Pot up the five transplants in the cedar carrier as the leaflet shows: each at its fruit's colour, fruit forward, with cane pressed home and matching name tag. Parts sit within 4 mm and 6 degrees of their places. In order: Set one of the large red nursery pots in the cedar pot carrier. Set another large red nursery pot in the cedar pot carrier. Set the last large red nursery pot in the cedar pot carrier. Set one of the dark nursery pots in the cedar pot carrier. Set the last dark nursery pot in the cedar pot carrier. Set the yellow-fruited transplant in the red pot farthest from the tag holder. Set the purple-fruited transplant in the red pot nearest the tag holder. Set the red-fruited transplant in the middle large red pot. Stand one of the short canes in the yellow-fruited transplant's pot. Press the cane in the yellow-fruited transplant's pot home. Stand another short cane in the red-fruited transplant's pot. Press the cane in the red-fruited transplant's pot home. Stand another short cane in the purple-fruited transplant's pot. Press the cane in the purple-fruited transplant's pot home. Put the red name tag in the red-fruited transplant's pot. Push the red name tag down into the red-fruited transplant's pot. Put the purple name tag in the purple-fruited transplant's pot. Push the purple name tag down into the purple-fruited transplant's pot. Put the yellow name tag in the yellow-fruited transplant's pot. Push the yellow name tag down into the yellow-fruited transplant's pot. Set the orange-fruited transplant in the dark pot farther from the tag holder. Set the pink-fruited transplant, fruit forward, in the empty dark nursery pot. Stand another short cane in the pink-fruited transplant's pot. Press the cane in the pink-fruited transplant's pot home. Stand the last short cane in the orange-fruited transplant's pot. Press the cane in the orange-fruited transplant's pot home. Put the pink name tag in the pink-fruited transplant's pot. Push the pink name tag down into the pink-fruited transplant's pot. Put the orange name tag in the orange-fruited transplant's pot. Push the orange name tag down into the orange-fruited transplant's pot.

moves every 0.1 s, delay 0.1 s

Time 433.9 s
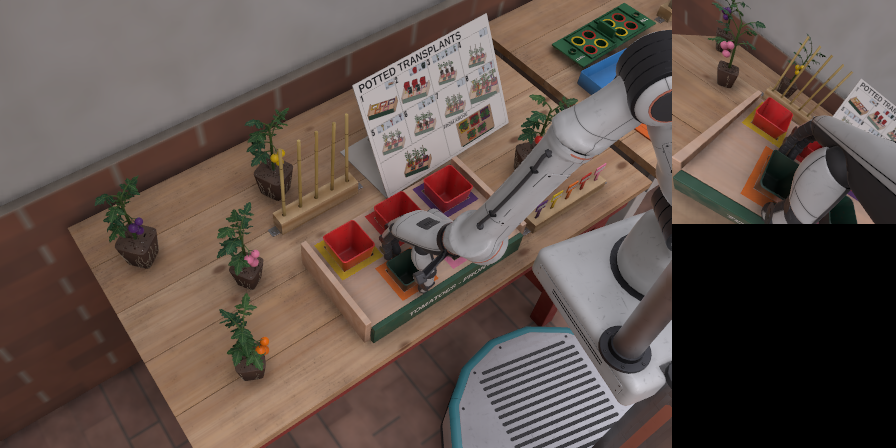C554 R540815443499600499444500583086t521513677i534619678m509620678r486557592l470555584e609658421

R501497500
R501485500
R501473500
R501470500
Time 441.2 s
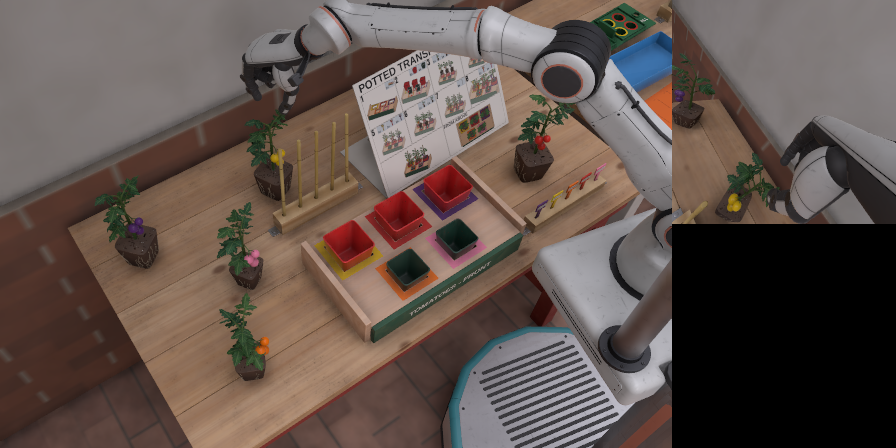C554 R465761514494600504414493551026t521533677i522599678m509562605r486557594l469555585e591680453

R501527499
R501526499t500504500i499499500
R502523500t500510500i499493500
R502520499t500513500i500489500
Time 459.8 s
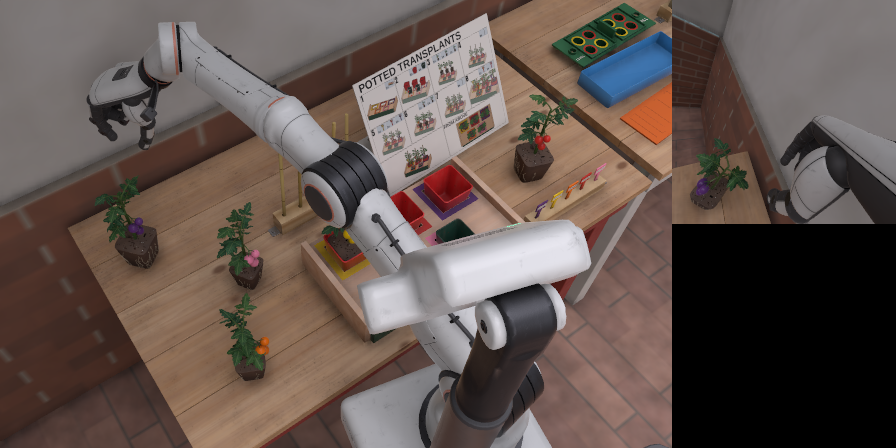C554 R395757483493600502404493526027t521533677i521601678m509562605r486557593l470555585e504692403

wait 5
R499500487
R495501474
R492500464
R491502462
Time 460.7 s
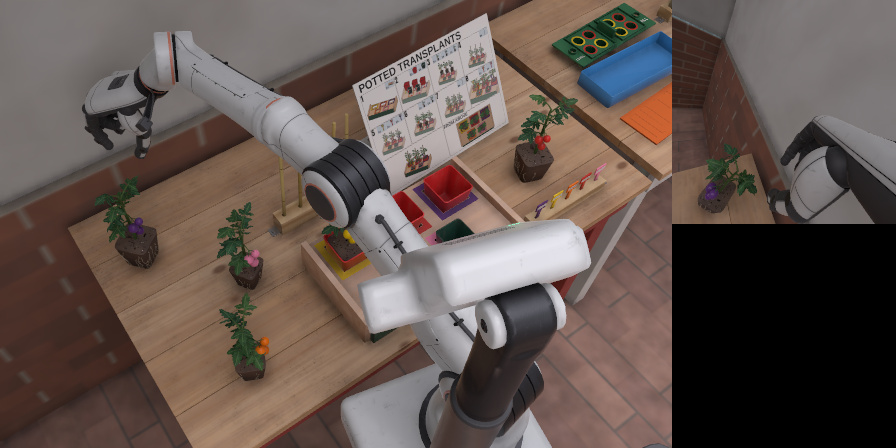C554 R394758478493600502404493526027t521533677i521601678m509562605r486557593l470555585e504688399

R492508465
R494514471
R497520482
R500524493
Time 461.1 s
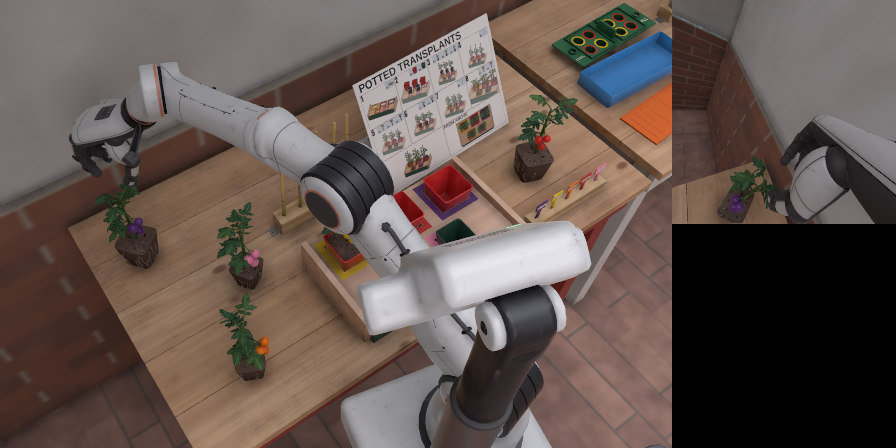C554 R390763462493600502404493526027t521533677i521601678m509562605r486557593l470555585e504679391

R501527498
R501527499t500503500i500496500
R501524499t500509500i500490500
R502519500t500512500i500487500
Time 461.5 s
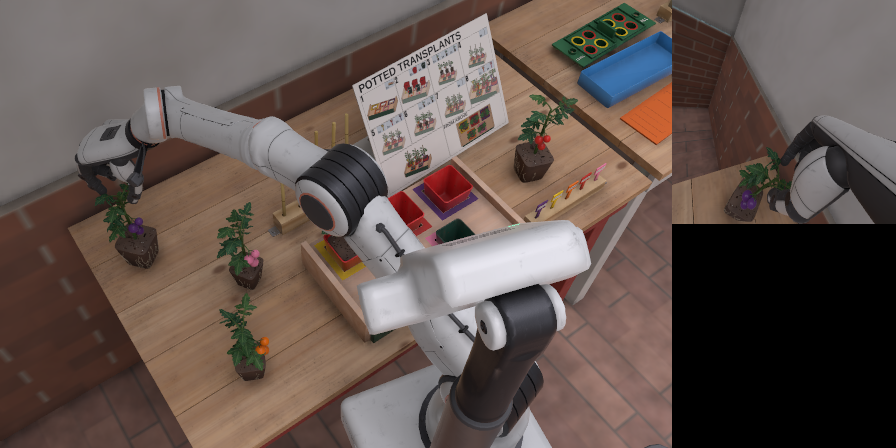C554 R390775461494600502404493526024t521535677i522598678m509562605r486557593l470555585e503682392

R502510500t500511500i501486500
R502502500t500511500i501488500
Rt500509500
Rt501502499i501495498
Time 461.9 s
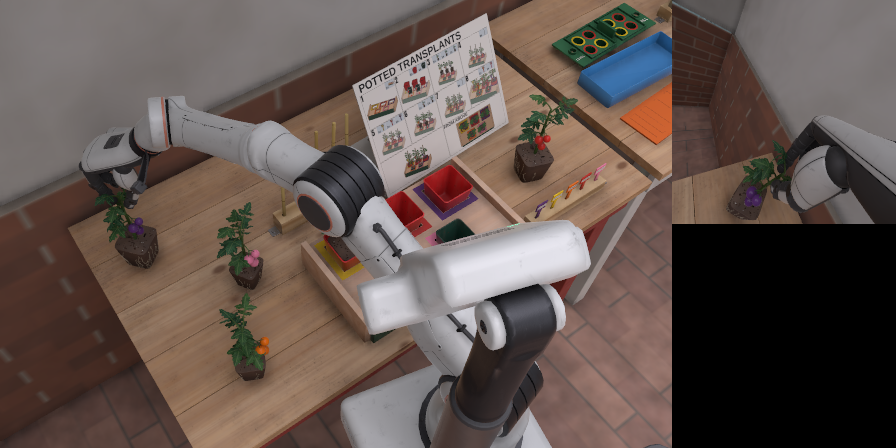C554 R390780461493600502404493526003t521548677i522583679m509562605r486557593l470555585e502683393

Rt501505498i502490497m500500497r500501497l500501497
Rt501508497i502488497m500499495r500500496l501500496
Rt500507498i501492498r500500496l501501496
Rt500507498m500500495r500500496l501501496
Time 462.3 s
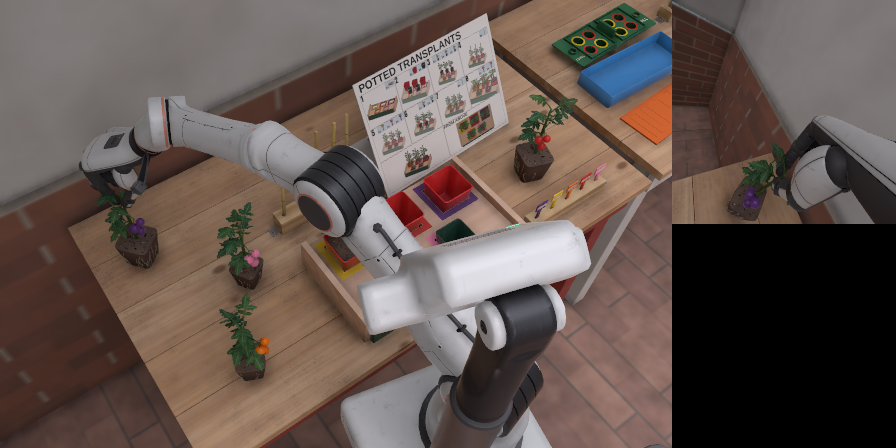C554 R390780461493600502404493526000t522552676i524576678m509562602r486557591l470556582e502683393

R501499499t501508498m500500495r500501496
Rm500500496r500501496l500501497
Ri501493498m500500496r500501496l500501497
Rm500500496r500501496l500501497
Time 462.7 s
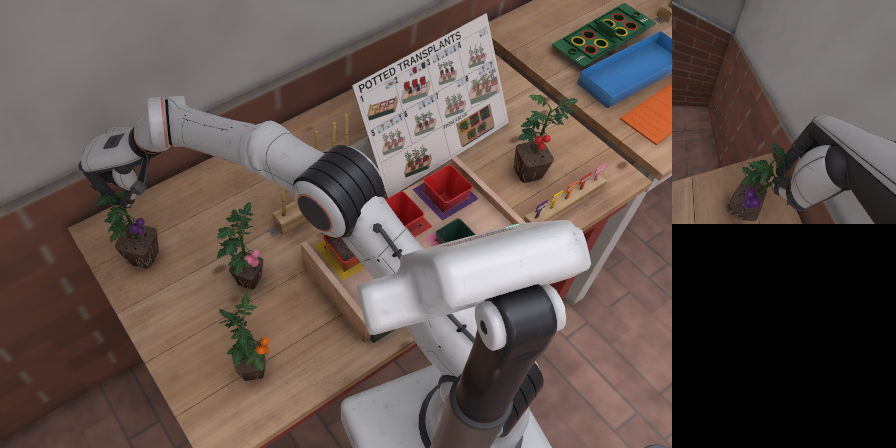C554 R390780461493600502404493526000t522552676i523576678m509562596r486558585l470558577e502683393

Rm500500496r500501496l500501497
R502497499t501508498i502492497m500501496l500501497
R502495499r499502498
R503490500500501500500
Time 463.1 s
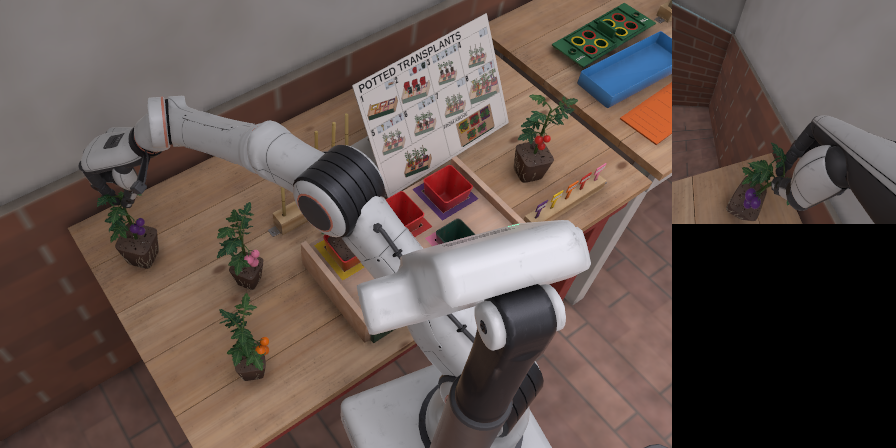C554 R390779461493600502404493526000t522552676i524575678m509563591r486559581l469559573e502683393

R505485501t501510497m500501499r499502499
R509479501500501500500
R513474501500501500500
R517468502500502500500
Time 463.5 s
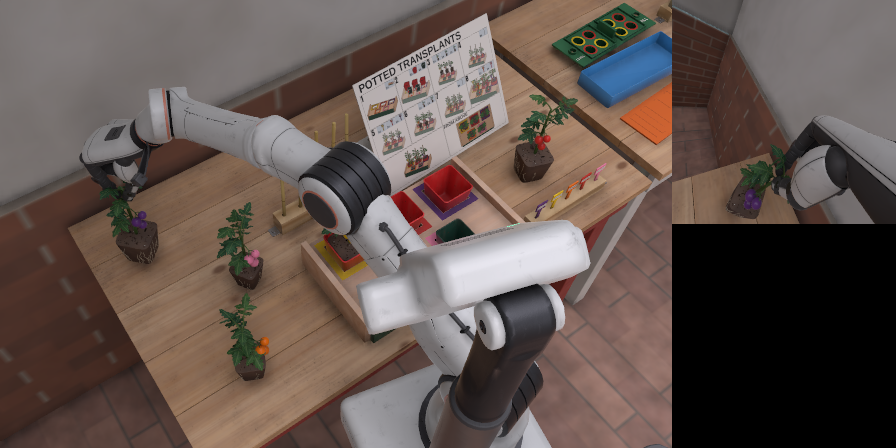C554 R392773462493600502404493528000t522553676i524575678m509564589r485561580l469559573e504680392

R521464503500503500500
R526460504500503500500
R530456505500504499500
R532455506499504499500
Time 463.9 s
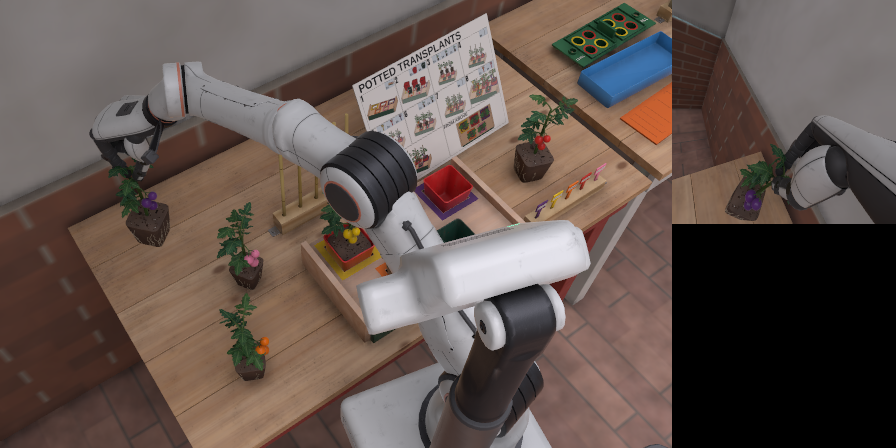C554 R402757464493600503406492532000t522553676i524575678m509564589r485561580l469559573e511671388

R534455506499504499500
R536455506500505499500
R536456506500505499500
R538457506499505499500
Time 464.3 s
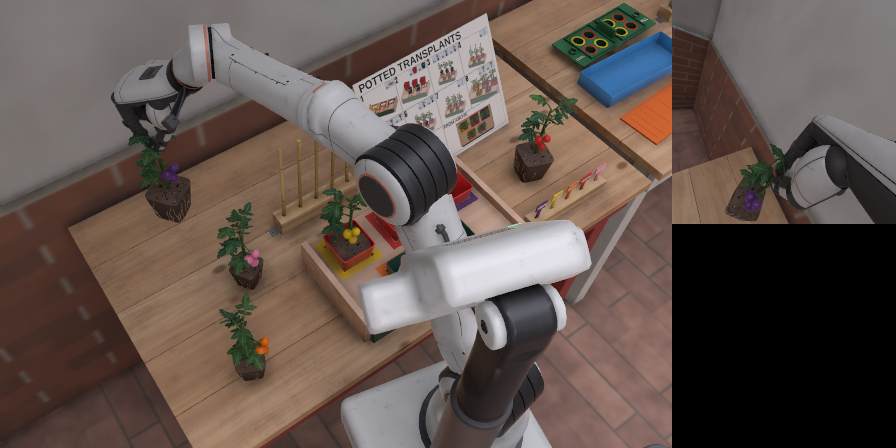C554 R414741466493600503408492538000t522553676i524576678m509564589r485561580l469559573e522662382

R539458507499505499500
R540460507500505499500
R542462508500505499500
R545466509499505499500
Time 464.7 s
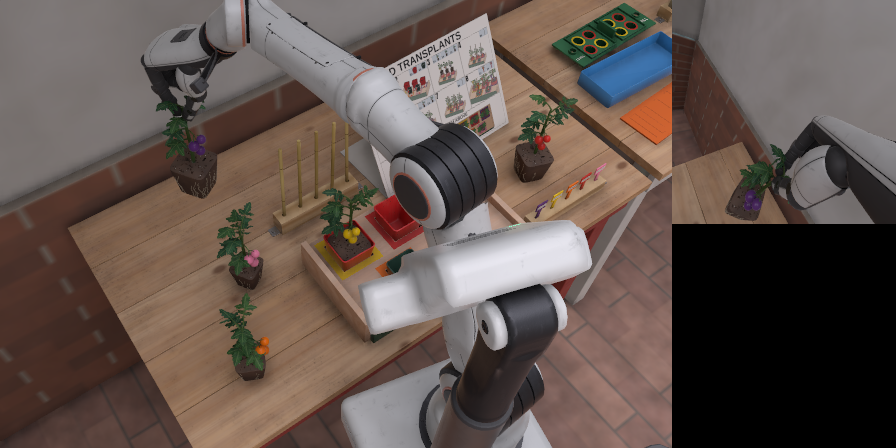C554 R432721470493600504412492546000t522553676i524576678m509564589r485561580l469559573e532655376

R548469509499505499500
R549474509500505498500
R550478509500505498500t502509497i500492497
R552483509499505499500
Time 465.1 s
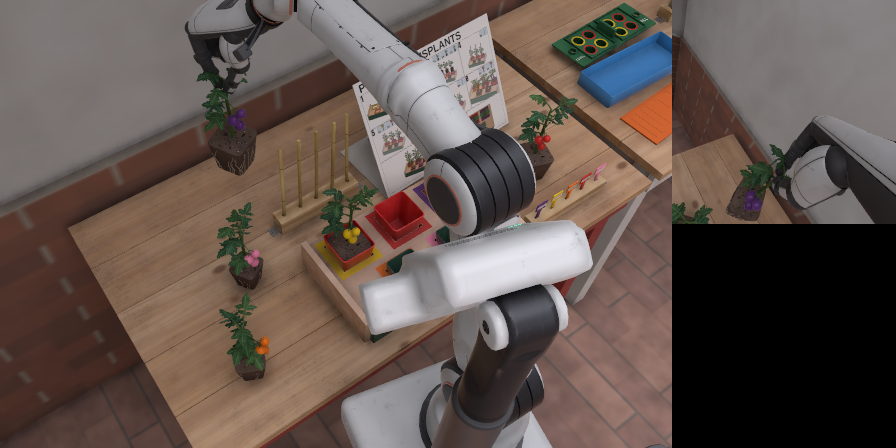C554 R453709474493600504415492553000t522553676i524575678m509564589r485561580l469559573e541651371

R553487509499505499500
R556491510500505499500
R556494510500505499500
R556499510499505499500
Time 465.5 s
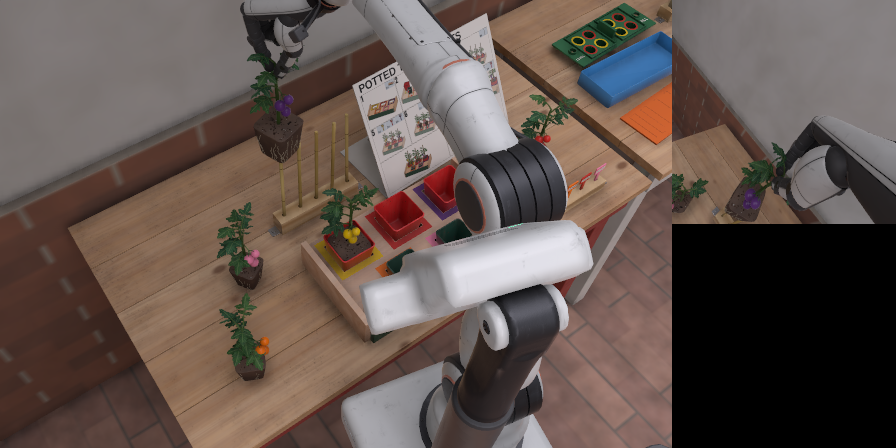C554 R476705479493600505420492559000t522553676i523576678m509564589r485561580l469559573e548649365

R555503510499505498500
R554507510499506498500
R554510510500506499500
R553513510500505499500
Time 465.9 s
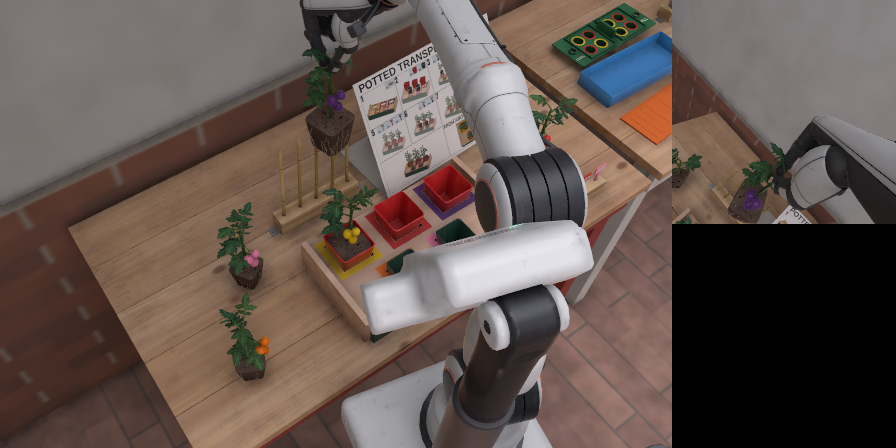C554 R499707484494600505425492566000t522553676i523576678m509564589r485561580l469559573e553648362

R552517510500505499500
R551521509500505499500
R549523508500505499500
R547526508499505499500
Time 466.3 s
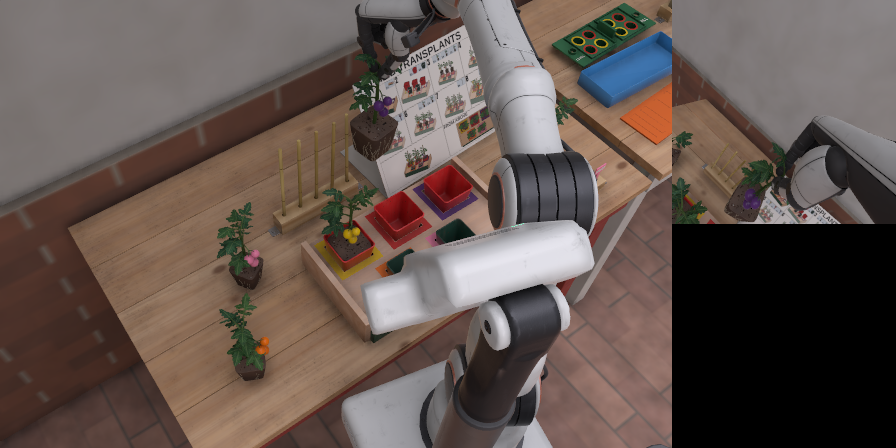C554 R521715488494600505430492571000t522553676i523576678m509564589r485561580l469559573e556647362

R546529509499505499500
R544531508500505499500
R543532507500505499500
R541532507501505499500
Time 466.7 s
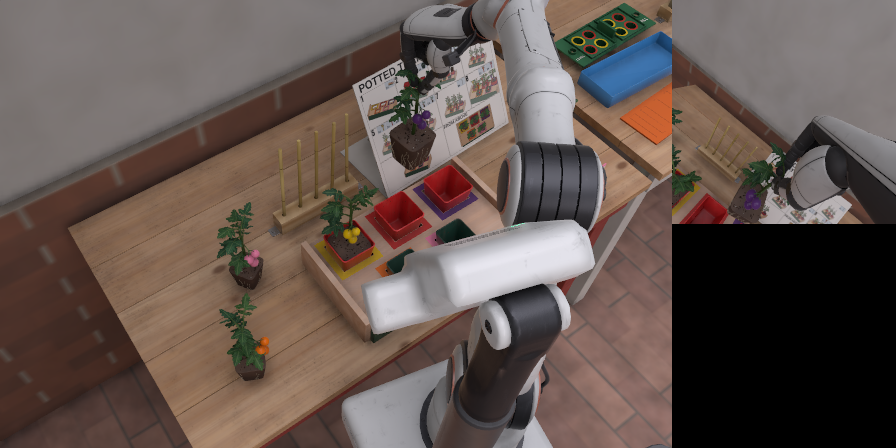C554 R541729493494600505436493576000t522553676i523576678m509564589r485561580l469559573e559648366

R538532506501505499500
R534529505500504499500
R530525505500503499500
R526521504501503499500
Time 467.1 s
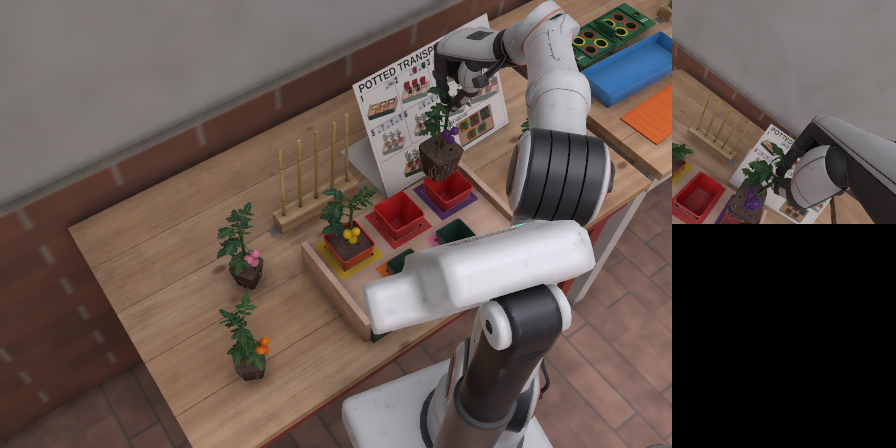C554 R557742496495600505440493580000t522553676i523576678m509564589r485561580l469559573e562650372

R520516503501503499500
R514511501500502499500
R510507501
R506504500
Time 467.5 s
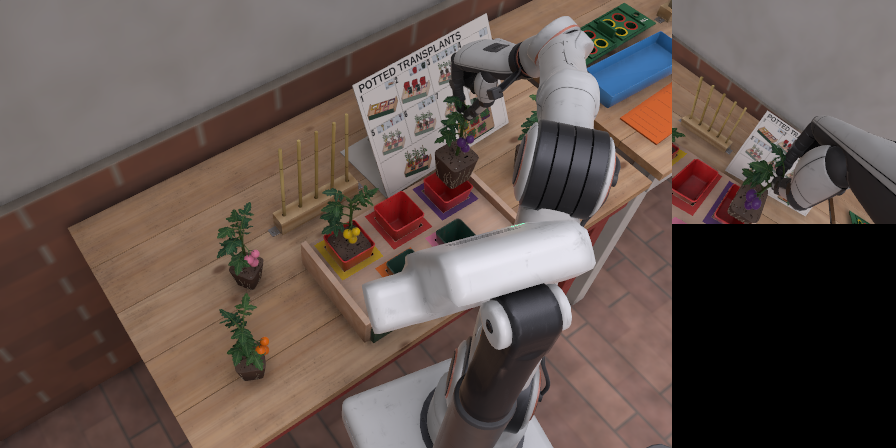C554 R565750498495600505443493582000t522553676i523576678m509564589r485561580l469559573e565652376

R503501499
R501499499501501499500
hold
R499498499500500500500
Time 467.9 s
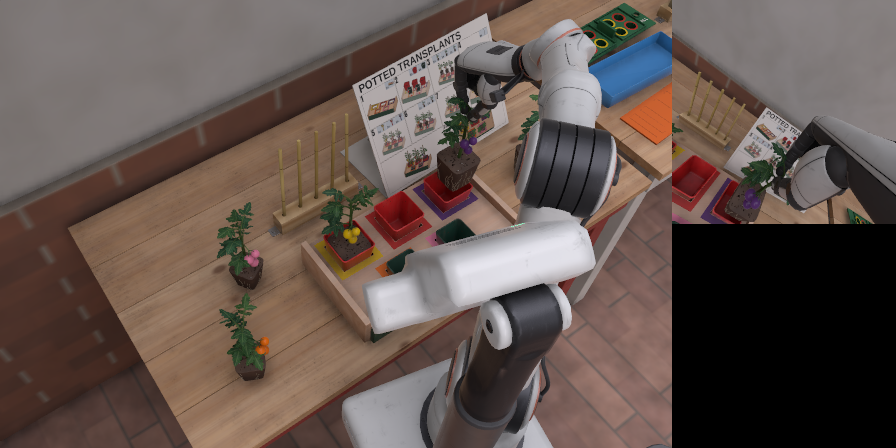C554 R567751498496600506444493582000t522553676i523576678m509564589r485561580l469559573e566652377

hold
hold
hold
hold
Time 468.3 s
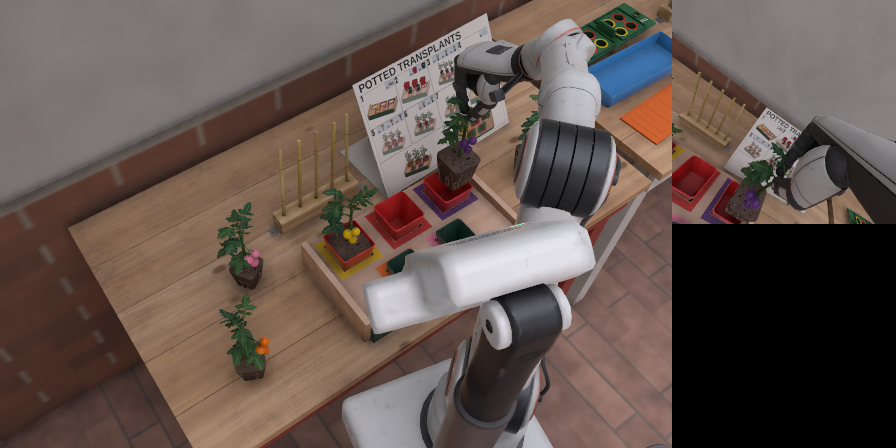C554 R567751498496600506444493582000t522553676i523576678m509564589r485561580l469559573e566652377

hold
R499499498
R498499498
hold
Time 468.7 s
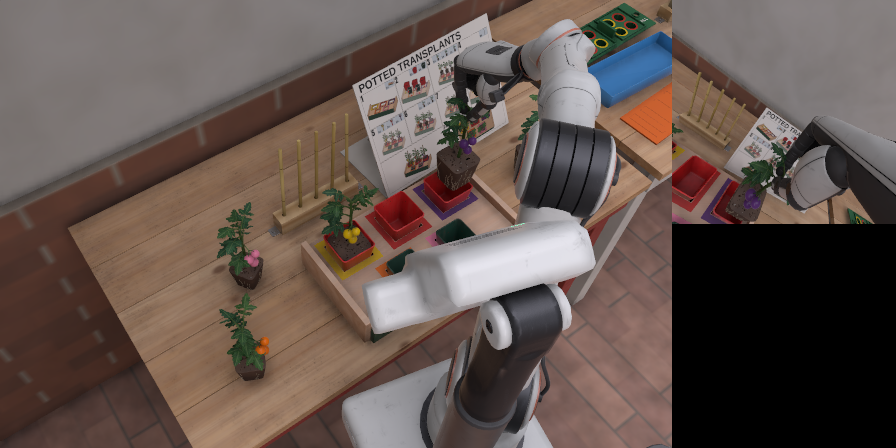C554 R566751498496600506444493582000t522553676i523576678m509564589r485561580l469559573e566652377

hold
hold
R499498498
hold
